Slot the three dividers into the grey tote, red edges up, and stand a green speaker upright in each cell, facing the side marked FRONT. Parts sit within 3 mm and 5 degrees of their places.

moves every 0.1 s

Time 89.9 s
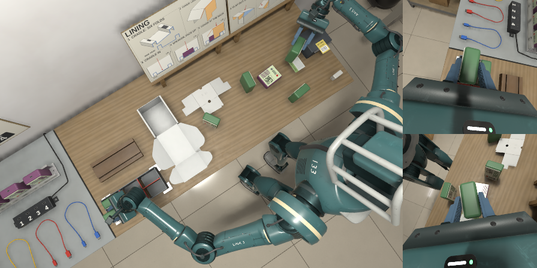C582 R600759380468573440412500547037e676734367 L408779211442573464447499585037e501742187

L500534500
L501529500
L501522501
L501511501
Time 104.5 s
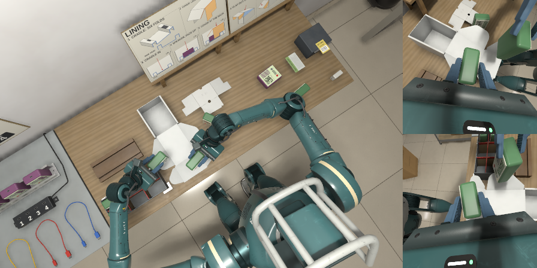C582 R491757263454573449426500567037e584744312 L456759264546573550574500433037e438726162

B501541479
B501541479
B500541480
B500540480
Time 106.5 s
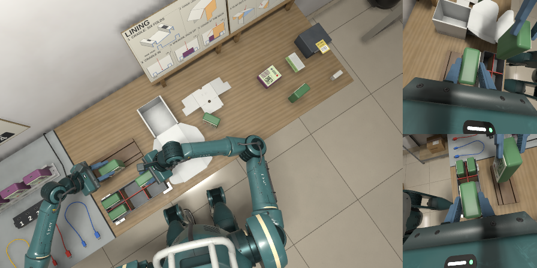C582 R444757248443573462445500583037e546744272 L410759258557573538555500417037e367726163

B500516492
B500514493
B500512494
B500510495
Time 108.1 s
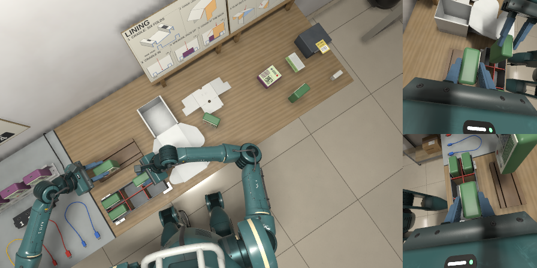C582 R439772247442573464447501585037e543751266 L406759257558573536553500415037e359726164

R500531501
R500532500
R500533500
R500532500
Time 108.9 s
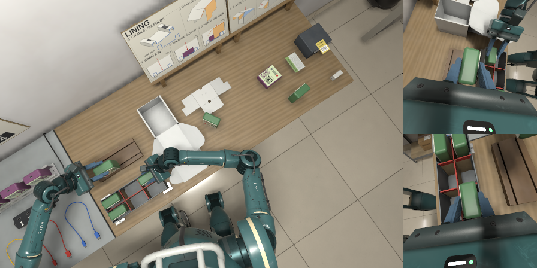C582 R439794247442573464447501585037e545761260 L406759257558573536553500415037e359726164

hold
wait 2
R501502500
R501504499501500500500
R501504499
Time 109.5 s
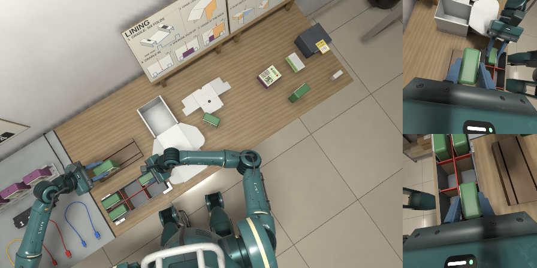C582 R439795247442573464447500585037e545761260 L406759257558573536553500415037e359726164

R500502500500500500510
R500502500500500500506
hold
hold
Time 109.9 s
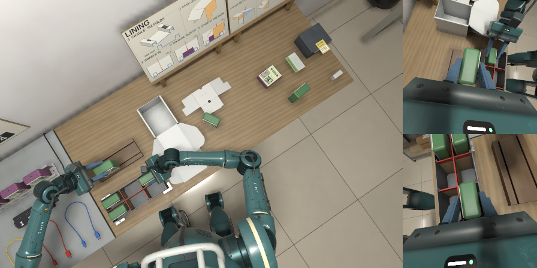C582 R439796247442574464447500585043e545761260 L406759257558573536553500415037e359726164

hold
hold
R500492500
R500484500
R501477500
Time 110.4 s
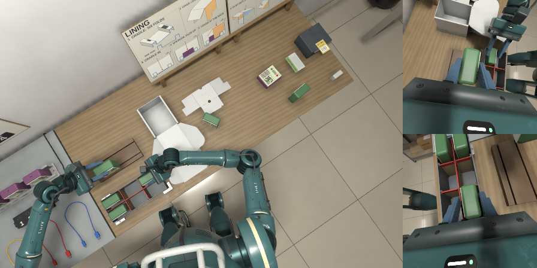C582 R439792247442574464447500585043e545760261 L406759257558573536553500415037e359726164

R502472500500501500521
R505470505500506500500
R510472510500512500500
R520482518500516500500
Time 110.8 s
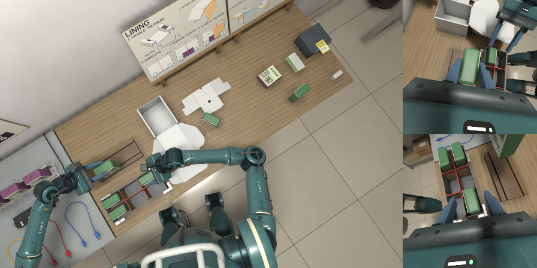C582 R441780249439574470455500590062e548755264 L406759257558573536553500415037e359726164

R527492524499518500500
R532498528499519500500
R533500529500519500500
R533500529500518500500
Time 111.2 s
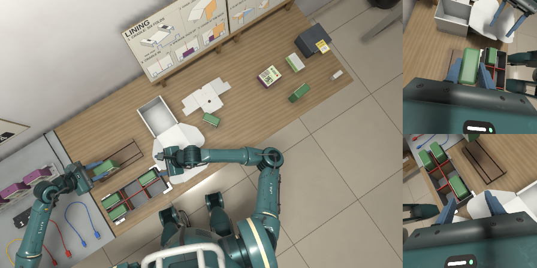C582 R456778262433573490485500599064e564754262 L406759257558573536553500415037e359726164

R534500529500519500500
R535500530500519500500
R535500530500519500500
R534500529500518500500
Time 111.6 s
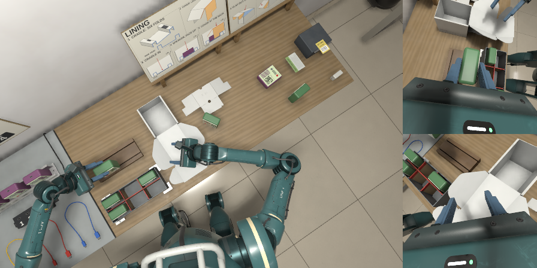C582 R471778275432573509513500599064e579752257 L406759257558573536553500415037e359726164

R535501529500519500500
R535501529500519500500
R536500529500519500500
R537500530500519500500
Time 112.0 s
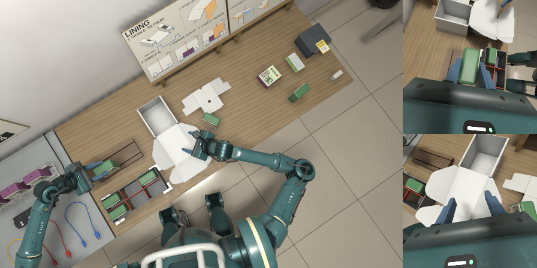C582 R487778287437573527540500592064e591749251 L406759257558573536553500415037e359726164

R537500530500519500500
R536500529500519500500
R536500529500519500500
R536501529500519499500
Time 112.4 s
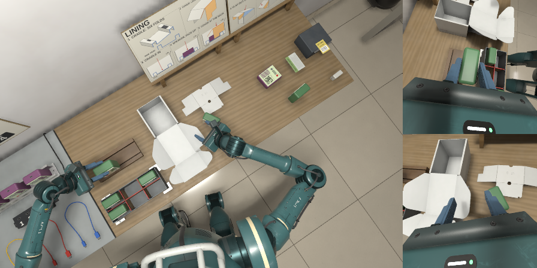C582 R502778300447573544564500577064e598745245 L406759257558573536553500415037e359726164

R537501529500519499500
R538500527500519500500
R539499525500519500500e512490491
R541500522500519500500e511489491
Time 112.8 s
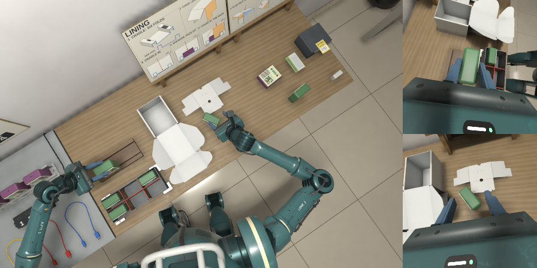C582 R519778311462573556583500556064e603742241 L406759257558573536553500415037e359726164

R541500520500519500500e511490491
R542501519500519500500
R543500518500519500500
R545500516500519499500
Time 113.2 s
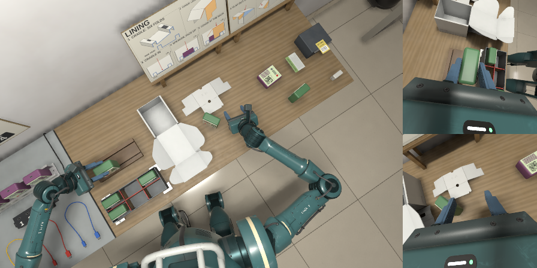C582 R537778319479573565595501531064e608738237 L406759257558573536553500415037e359726164

R545500515500519499500
R544500515500519500500
R544500515500519500500
R544501514500518500500
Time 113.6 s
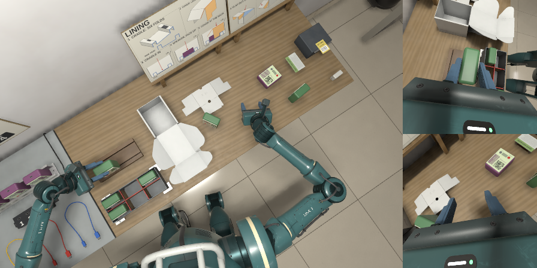C582 R556778325498573568600500503064e610736234 L406759257558573536553500415037e359726164

R545500514500519500500
R545500514500519500500
R544500514500519499500
R544500513500519499500
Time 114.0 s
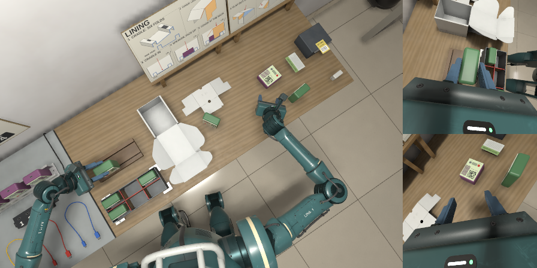C582 R576778331517573566597500475064e611735234 L406759257558573536553500415037e359726164

R544500513500519500500
R544500513500519500500
R544500513500519500500
R543500513500519500500e493502509
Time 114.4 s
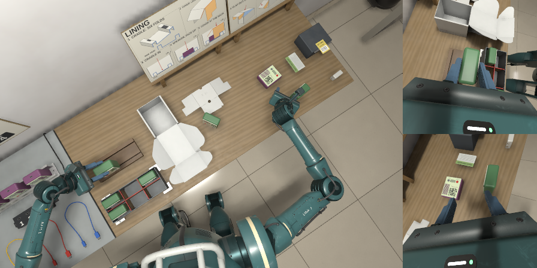C582 R595778337534573559586500449064e609737236 L406759257558573536553500415037e359726164

R543501512500519499500
R539504511500519499500
R533509509501518500500
R524513506501516500500
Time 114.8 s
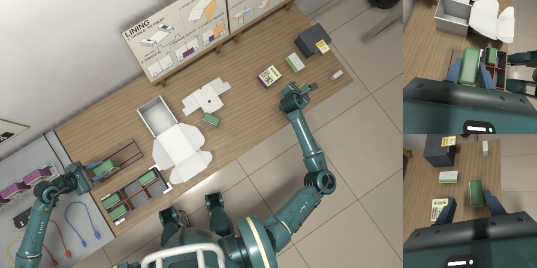C582 R611781341549573547569500428064e604739242 L406759257558573536553500415037e359726164

R514515503500512499500
R505511501500507499500
hold
hold
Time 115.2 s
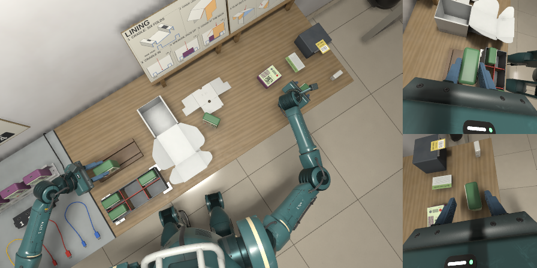C582 R613785341554573543562500422064e600742245 L406759257558573536553500415037e359726164

R505506501
R511513504
R511519504
R507521503
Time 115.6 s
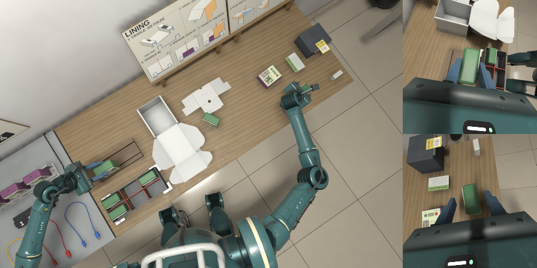C582 R616789342554573543562500422064e599743245 L406759257558573536553500415037e359726164

R504519502
R503514502
R502507501
hold
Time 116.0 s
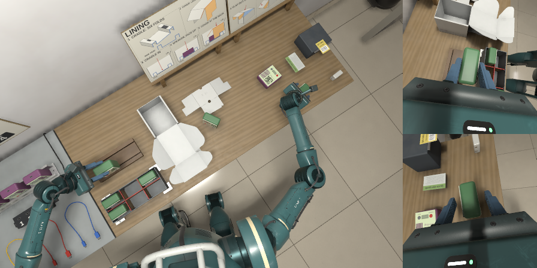C582 R618796343554573543563500422064e598745246 L406759257558573536553500415037e359726164

R500500500
hold
R500500500500500500460
R500500500500500500460
R500500500500500500460
R500500500500500500460
